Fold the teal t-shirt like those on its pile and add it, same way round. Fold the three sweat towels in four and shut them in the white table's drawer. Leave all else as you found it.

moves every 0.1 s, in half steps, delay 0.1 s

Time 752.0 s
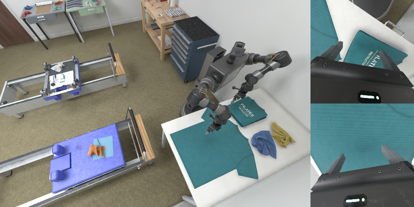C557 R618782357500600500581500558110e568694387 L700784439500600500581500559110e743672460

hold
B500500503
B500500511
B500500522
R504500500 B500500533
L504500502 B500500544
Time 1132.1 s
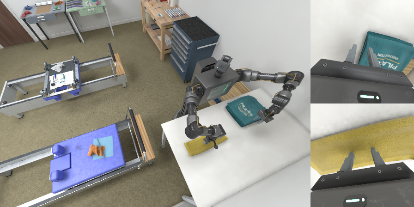C557 R615814340500600500408500460050e562717333 L727780377490599496461500592033e768695429

hold
R500502500
R500508500500498500500
R500512500
R500512500
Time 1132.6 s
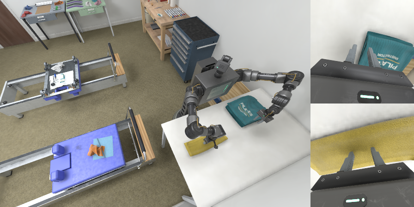C557 R616815340500600500409500459050e562718333 L727779377490599495461500592033e768695429

R500512500498500500500
R500512500
R500510502
R500510500
R500508500
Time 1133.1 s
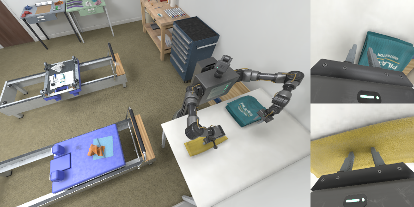C557 R616818340500600499409500459050e563720332 L727779377490599495461500592033e768695429

R500508500
R500508500
R500498500
hold
hold
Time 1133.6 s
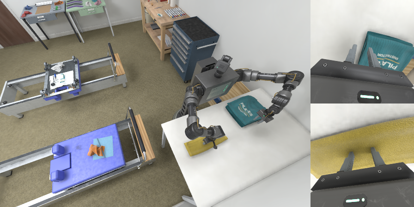C557 R616818340500600499409500459050e563721332 L727779377490599495461500592033e768695429

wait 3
R500502500
hold
R498504500
hold
R500504500500500500490
R500504500500500500490
R500504500500500500495
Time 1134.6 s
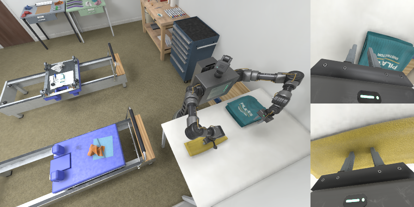C557 R616819340500600499409500459041e562721332 L727779377490599495461500592033e768695429

R498504500500500500504
R498504500500500500494
R500504500500500500490
R500506500502500500490
hold
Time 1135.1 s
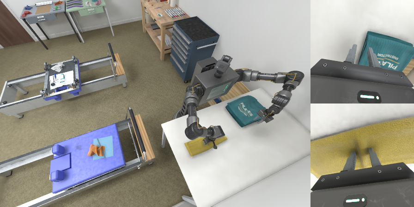C557 R616819340500600499409500459035e562721332 L727779377490599495461500592033e768695429

R498504500500500500497
hold
hold
hold
R500506500500500502492
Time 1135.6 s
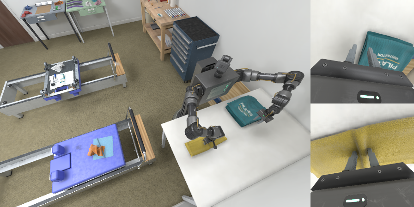C557 R616819340500600499409500459032e562721332 L727779377490599495461500592033e768695429

hold
R498504502
hold
R498506500500500500495
hold
